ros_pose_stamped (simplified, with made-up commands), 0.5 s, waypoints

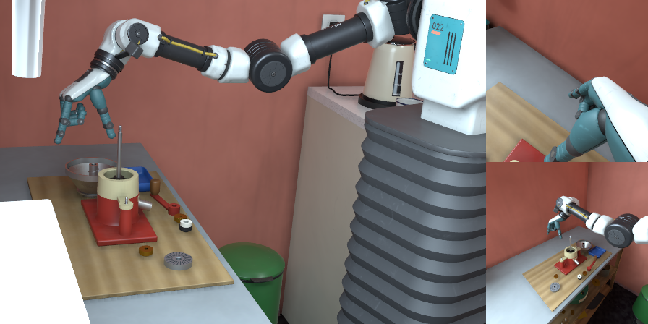R 685 -374 239, 2 23 -97, 100 -7 0, 70, tips 15 -12 123, 15 102 125, 6 44 74, -10 40 66, -21 39 60. Base. Camera 1273 969 714, -56 -76 -33, -82 57 8
pose: {position: {x: 0.6846, y: -0.3739, z: 0.2392}, orientation: {x: -0.727, y: -0.677, z: -0.085, w: 0.079}}
gripper: {position: 0.0697}
thumb: {thumb_x: 0.0148, thumb_y: -0.0122, thumb_z: 0.1230}
index: {index_x: 0.0152, index_y: 0.1015, index_z: 0.1250}
middle: {middle_x: 0.0062, middle_y: 0.0435, middle_z: 0.0740}
ring: {ring_x: -0.0097, ring_y: 0.0399, ring_z: 0.0662}
little: {little_x: -0.0214, little_y: 0.0387, little_z: 0.0596}
base: {forward: 0.0000, left: 0.0000, turn_left: 0.000}

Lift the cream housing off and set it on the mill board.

pose: {position: {x: 0.6402, y: -0.4152, z: 0.2812}, orientation: {x: -0.770, y: -0.610, z: -0.148, w: 0.112}}
gripper: {position: 0.0695}
thumb: {thumb_x: 0.0148, thumb_y: -0.0123, thumb_z: 0.1228}
index: {index_x: 0.0152, index_y: 0.1057, index_z: 0.1233}
middle: {middle_x: 0.0059, middle_y: 0.0437, middle_z: 0.0735}
little: {little_x: -0.0212, little_y: 0.0387, little_z: 0.0596}
base: {forward: 0.0001, left: 0.0000, turn_left: 0.000}
